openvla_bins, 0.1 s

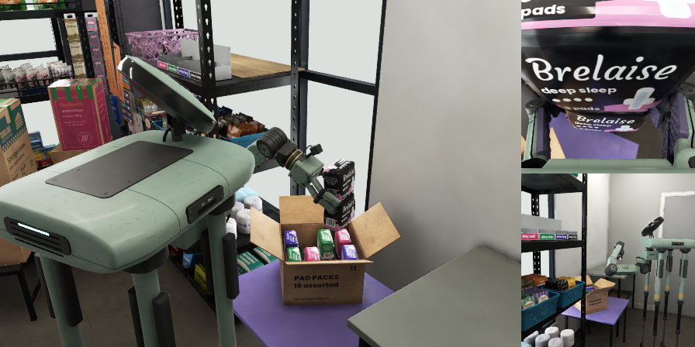R 214 64 1146, 74 62 -28, -57 34 -75, 86. Base. Camera 1641, -2 -92 -40

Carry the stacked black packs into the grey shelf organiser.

115 119 130 128 132 129 180 128 128 128
